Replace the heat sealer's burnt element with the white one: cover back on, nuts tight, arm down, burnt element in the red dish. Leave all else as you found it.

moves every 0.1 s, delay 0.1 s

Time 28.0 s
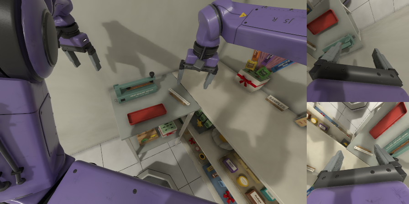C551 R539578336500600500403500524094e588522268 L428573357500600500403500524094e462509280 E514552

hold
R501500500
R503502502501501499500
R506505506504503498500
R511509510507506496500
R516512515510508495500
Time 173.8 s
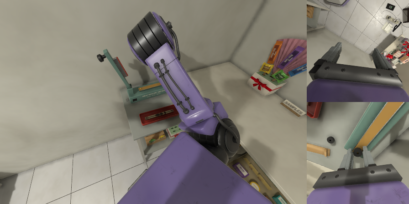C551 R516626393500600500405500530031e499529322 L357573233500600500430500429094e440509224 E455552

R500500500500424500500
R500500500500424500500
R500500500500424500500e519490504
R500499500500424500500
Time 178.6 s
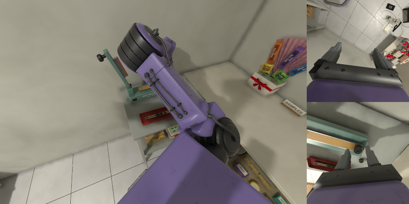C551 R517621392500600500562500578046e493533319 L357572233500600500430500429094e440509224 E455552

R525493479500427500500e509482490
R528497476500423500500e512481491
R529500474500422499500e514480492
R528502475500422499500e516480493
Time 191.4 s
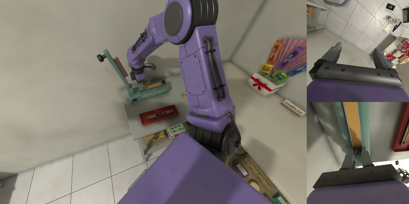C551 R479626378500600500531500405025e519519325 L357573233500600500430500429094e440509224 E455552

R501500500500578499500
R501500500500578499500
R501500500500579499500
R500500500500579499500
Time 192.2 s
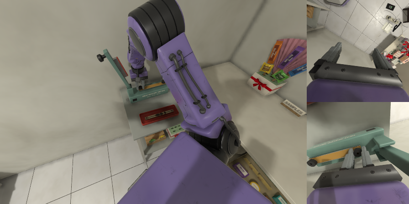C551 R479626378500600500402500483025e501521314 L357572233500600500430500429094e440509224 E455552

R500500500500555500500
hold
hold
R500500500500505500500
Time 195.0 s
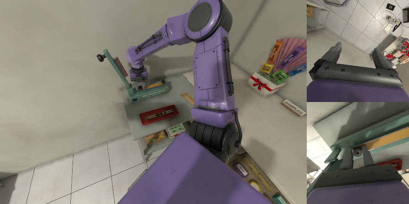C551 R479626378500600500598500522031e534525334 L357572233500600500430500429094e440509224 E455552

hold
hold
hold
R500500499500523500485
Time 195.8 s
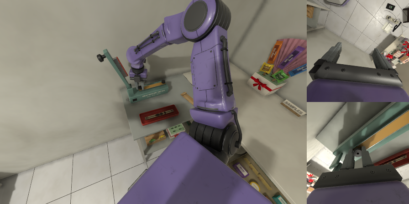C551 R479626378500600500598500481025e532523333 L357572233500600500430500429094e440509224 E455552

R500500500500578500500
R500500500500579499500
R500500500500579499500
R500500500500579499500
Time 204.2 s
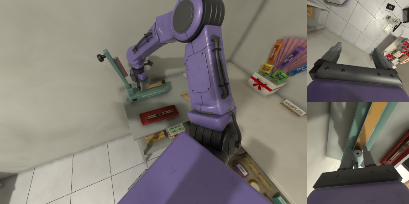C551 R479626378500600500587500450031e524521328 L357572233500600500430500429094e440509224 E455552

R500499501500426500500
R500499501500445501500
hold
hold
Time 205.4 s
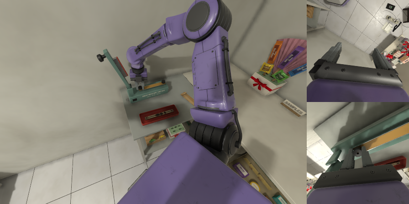C551 R479626378500600500600500500025e533524334 L357572233500600500430500429094e440509224 E455552

R500500500500577499500
R500500500500578499500
R500500500500578499500
R500500500500579499500
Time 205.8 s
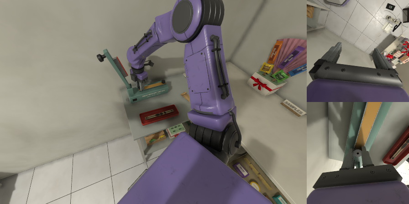C551 R479626378499600500568500426025e524520328 L357572233500600500430500429094e440509224 E455552

R500500500500579499500
R501500500500579499500e465500479
R500500500500578499500
R500500500500578499500
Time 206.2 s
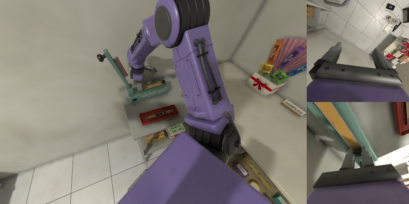C551 R479626378499600500488500401024e514519321 L357572233500600500430500429094e440509224 E455552

R500500500500578499500
R500500500500579500500
R500500500500579500500
R500500500500579500500
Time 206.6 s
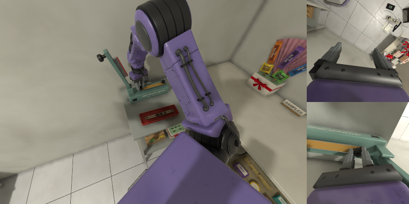C551 R479626378500600500418500443024e504520316 L357572233500600500430500429094e440509224 E455552

R500500500500579500500e474511485
R500500500500575500500
R500500500500555500500
R500500500500532500500
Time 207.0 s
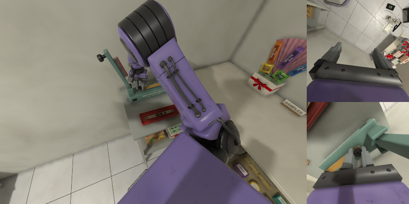C551 R479626378500600500403500523024e497523311 L357572233500600500430500429094e440509224 E455552

hold
hold
hold
hold
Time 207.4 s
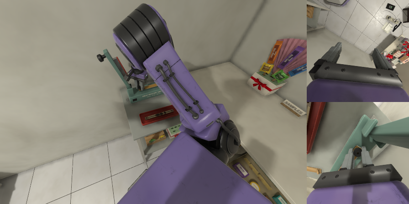C551 R479626378500600500409500540024e495524310 L357572233500600500430500429094e440509224 E455552

R500500500500476500510
R500500500500453500506
R500500500500433500500
R501500500500425500500e520491512
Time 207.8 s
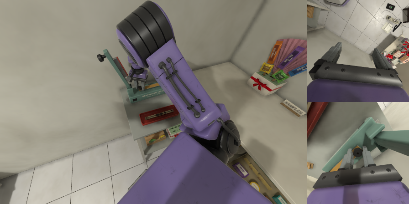C551 R479626378500600500401500514030e496524311 L357572233500600500430500429094e440509224 E455552

R500500500500422500500
R500500500500422500500
R500500500500421500500
R500500500500421500500
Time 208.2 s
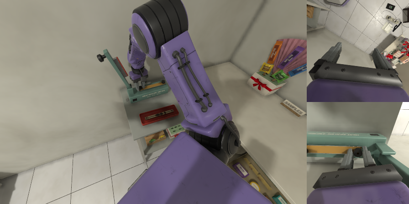C551 R479626378500600500423500436030e503521315 L357573233500600500430500429094e440509224 E455552

R500499500500421500500
R500499500500422500500e528497516
R500499500500422500500
R500500500500421501500
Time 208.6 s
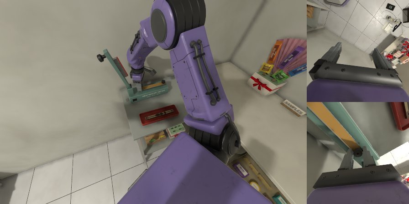C551 R479626378501600500498500400030e512519321 L357572233500600500430500429094e440509224 E455552

R500500500500421501500
R500500500500421501500
R500500501500422500500
R500499501500422500500e530509518
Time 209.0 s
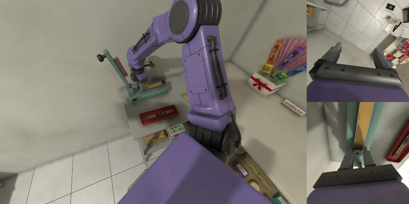C551 R479626378500600499574500433030e522520327 L357572233500600500430500429094e440509224 E455552

R500499501501422500500
R500500500500425501500
R500500500500445501500
R500500500500468500500
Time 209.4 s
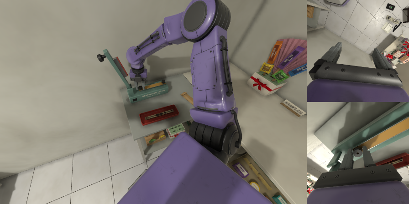C551 R479626378500600500600500510030e532523333 L357572233500600500430500429094e440509224 E455552

hold
hold
hold
hold
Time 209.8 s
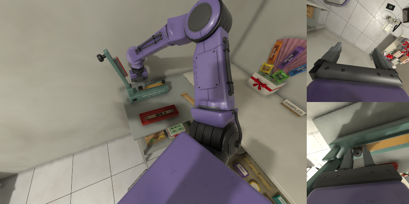C551 R479626378500600500596500528030e535525335 L357572233500600500430500429094e440509224 E455552

R500500500500524500485
R500500500500547500500
R500500500500567500500
R500500500500575500500
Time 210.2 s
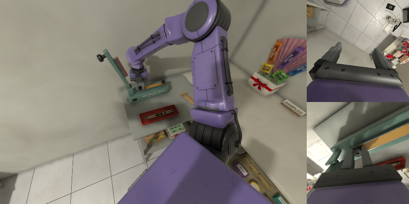C551 R479626378500600500600500501025e532524334 L357572233500600500430500429094e440509224 E455552

R500500500500578500500
R500500500500578500500
R500500500501579499500
R501500500500579499500
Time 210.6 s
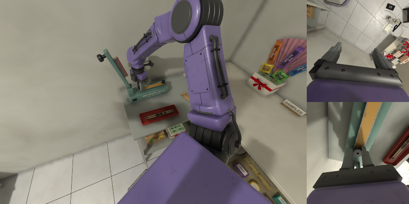C551 R479626378499600499568500426025e523520328 L357572233500600500430500429094e440509224 E455552

R501500500500579499500
R501500500500579499500e465500479
R501500500500578499500
R501500500500578499500
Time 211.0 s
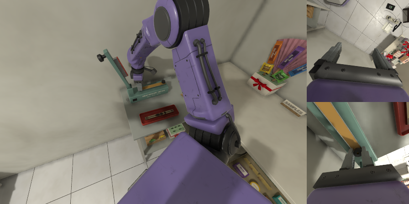C551 R479626378499600500488500401025e514519321 L357572233500600500430500429094e440509224 E455552

R500500500500578499500
R500500500500579499500
R500500500500579499500
R500500500500579500500
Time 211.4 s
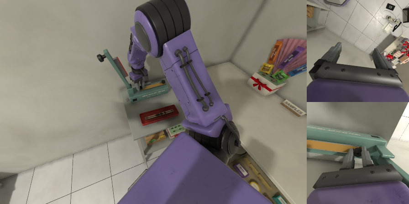C551 R479626378500600500418500443025e504521316 L357573233500600500430500429094e440509224 E455552

R500500500500579500500e475511485
R500500500500575500500
R500500500500555500500
hold
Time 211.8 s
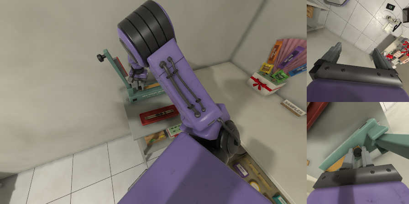C551 R479626378500600500403500523025e497523311 L357572233500600500430500429094e440509224 E455552

hold
hold
hold
R500500500500501500500
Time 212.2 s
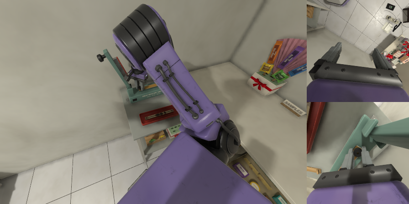C551 R479626378500600500408500540025e495525310 L357572233500600500430500429094e440509224 E455552

hold
hold
R500500500500478500510
R500500500500455500506
R500500500500436500500e516492509
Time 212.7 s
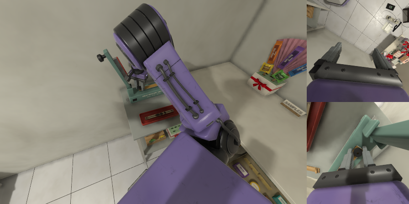C551 R479626378500600500405500531033e495524310 L357572233500600500430500429094e440509224 E455552

R501499500500429500500
R500499500500426500500
R500499500500425500500
R500499500500425500500
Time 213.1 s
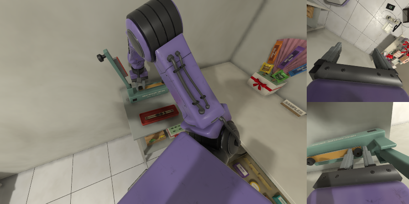C551 R479626378500600500409500458031e501522314 L357572233500600500430500429094e440509224 E455552

R500500500500425500500
R500500500500425500500e524495515
R500500500500425500500
R500500500500426500500
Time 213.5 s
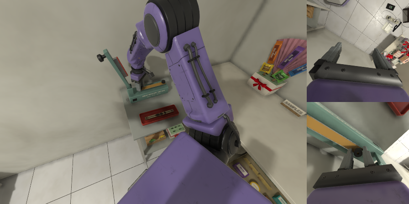C551 R479626378500600500469500405031e509520319 L357572233500600500430500429094e440509224 E455552

R500500500500426500500
R500500500500426501500
R500500500500425501500
R500500500500425500500
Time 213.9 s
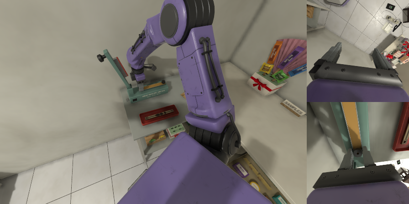C551 R479626378500600500547500412031e517520324 L357573233500600500430500429094e440509224 E455552

R500499500500425500500
R499499500500425500500e529509517
R499499501500429501500
R500499501500448501500
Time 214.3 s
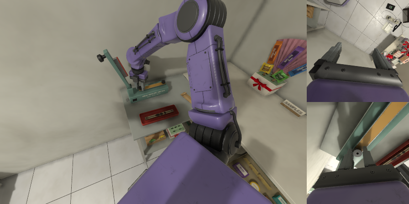C551 R479626378500600500596499474031e527522330 L357573233500600500430500429094e440509224 E455552

hold
R500500500
R500500499500496500500
hold
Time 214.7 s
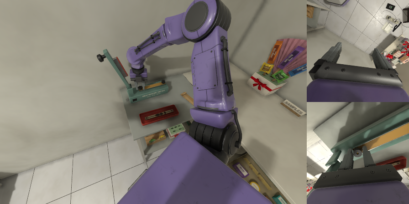C551 R479626378500600500600500509031e532524333 L357572233500600500430500429094e440509224 E455552

hold
R500500500500523500485
R500500500500545500500
R500500500500564499500
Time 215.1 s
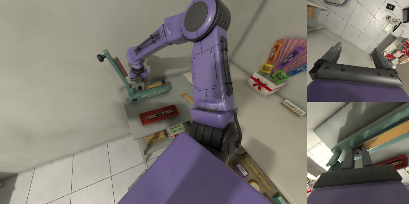C551 R479626378500600500600500499025e532524333 L357572233500600500430500429094e440509224 E455552

R500500500500571499500
R500500500500574499500
R500500500500575499500
R501500500500575499500
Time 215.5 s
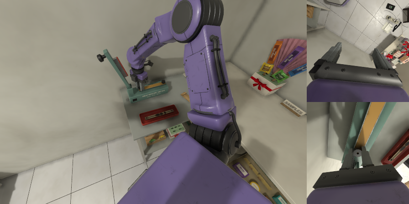C551 R479626378499600500572500431025e524521328 L357572233500600500430500429094e440509224 E455552

R501500500500575499500
R501500500500575499500e466500479
R501500500500575499500
R501500500500574499500
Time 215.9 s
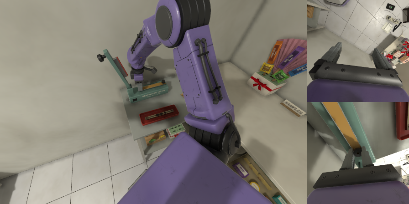C551 R479626378499600500499500400025e515519322 L357572233500600500430500429094e440509224 E455552

R500500500500574499500
R500500500500575499500
R500500500500576500500
R500500500500576500500
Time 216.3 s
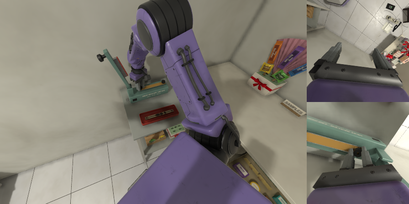C551 R479626378500600500428500431025e505520316 L357572233500600500430500429094e440509224 E455552

R500500501500573500500
R500500501500554500500e481507489
hold
hold
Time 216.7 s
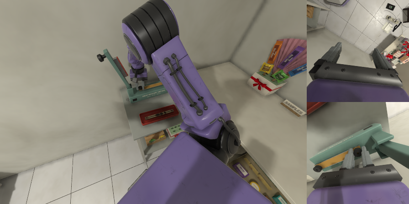C551 R479626378500600500400500494025e499523313 L357572233500600500430500429094e440509224 E455552

hold
hold
hold
R500500499500524500500
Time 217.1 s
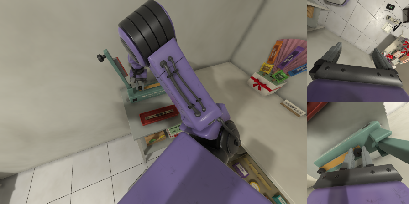C551 R479626378500600500400500500025e497524312 L357573233500600500430500429094e440509224 E455552

R500500500500542500500
R500500500500542500500
hold
hold
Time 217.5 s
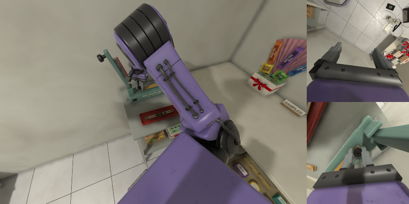C551 R479626378500600500406500534025e495524310 L357573233500600500430500429094e440509224 E455552

R500500500500505500500
hold
hold
R500499500500502500522
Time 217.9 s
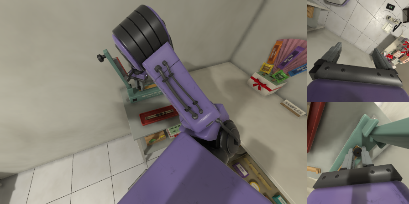C551 R479626378500600500408500539024e494525310 L357573233500600500430500429094e440509224 E455552

R500497500
R500489500
R501479500500497500500e510489495
R503468501500478500500e521481497
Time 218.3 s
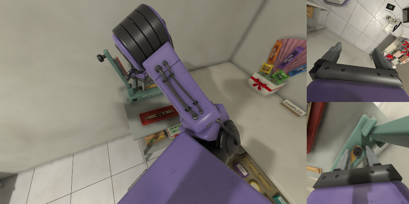C551 R479625378500600500408500540046e495525309 L357573233500600500430500429094e440509224 E455552

R506461501500456500500e531476499
R507456502500438500500e535475500
R508454503500430500500e534477498
R507451502500426500500e534479498
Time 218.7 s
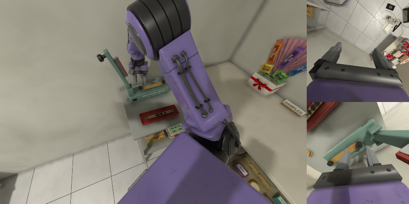C551 R481613379500600500400500496046e502518309 L357572233500600500430500429094e440509224 E455552

R505447501500426500500
R502440500500425500500
R499434500500425500500
R497430499500425499500
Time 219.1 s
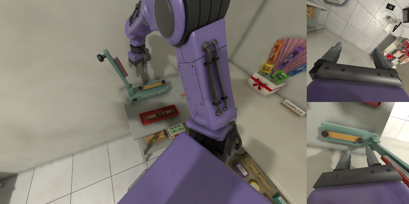C551 R482596379500600500434500425046e514511308 L357572233500600500430500429094e440509224 E455552

R493429498500426499500
R480433493500431500500
R465441487500439500500
R448460480500457500500
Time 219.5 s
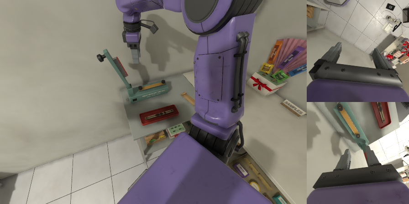C551 R478574378500600500507500400046e525508309 L357572233500600500430500429094e440509224 E455552

R435479474500474500500
R427495471
R427502471
R438504475
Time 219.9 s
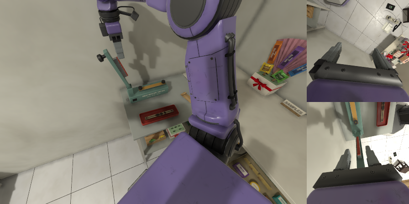C551 R459566370500600500536500407046e520510310 L357572233500600500430500429094e440509224 E455552

R452505481
R471503488
R485502494
hold
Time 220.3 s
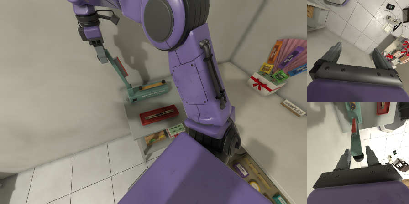C551 R445567364501600500537500407046e509514310 L357572233500600500430500429094e440509224 E455552

hold
hold
R500500499500500500460
R500500500500500500460
R500500500500500500460
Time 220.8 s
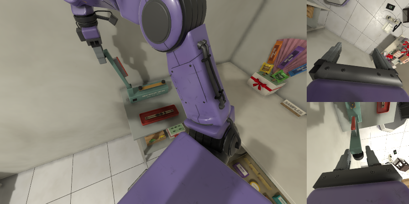C551 R444568364500600500537500407045e508515310 L357572233500600500430500429094e440509224 E455552

R500500500500500500490
R502499500500500500490
R512496504500500500490
R525492509
R543488516
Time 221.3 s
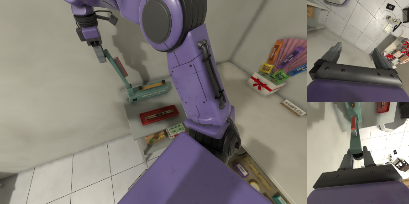C551 R444568364500600500536500407031e509515310 L357573233500600500430500429094e440509224 E455552

R558488522
R568493526
R573499528
R574508528
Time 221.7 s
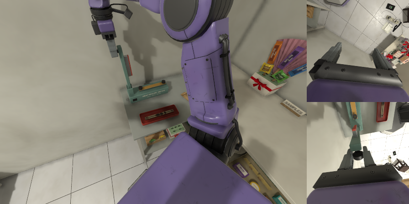C551 R459564370499600500537500407031e519510311 L357573234500600500430500429094e440509224 E455552

R574516528
R572525527
R569533526
R565541525
